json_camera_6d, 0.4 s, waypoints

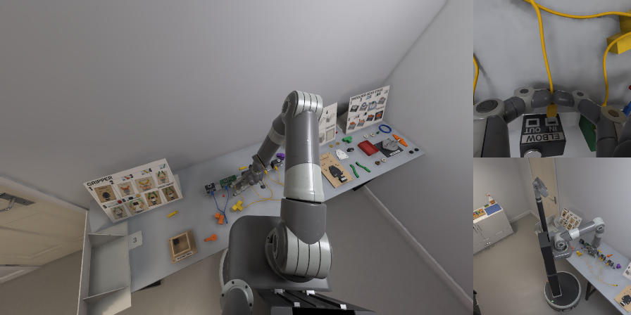R 90 182 1082, -14 60 79, -90 26 -35, 0, tips 0 -12 157, 30 126 155, 0 10 159, -30 126 155. Base. Camera 1043, 0 -56 -83
{"arm": {"position": [0.090, 0.182, 1.082], "rotation": [0.417, 0.759, -0.500, -0.899, 0.261, -0.353], "gripper": 0.000, "thumb": [0.000, -0.012, 0.157], "index": [0.030, 0.126, 0.155], "middle": [0.000, 0.010, 0.159], "ring": [-0.030, 0.126, 0.155]}, "base": [0.000, 0.000, 0.000]}

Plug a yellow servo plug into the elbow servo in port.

{"arm": {"position": [0.084, 0.179, 1.090], "rotation": [0.417, 0.760, -0.499, -0.899, 0.262, -0.352], "gripper": 0.001, "thumb": [0.000, -0.007, 0.154], "index": [0.030, 0.126, 0.156], "middle": [0.000, 0.002, 0.154], "ring": [-0.030, 0.127, 0.155]}, "base": [0.000, 0.000, 0.000]}
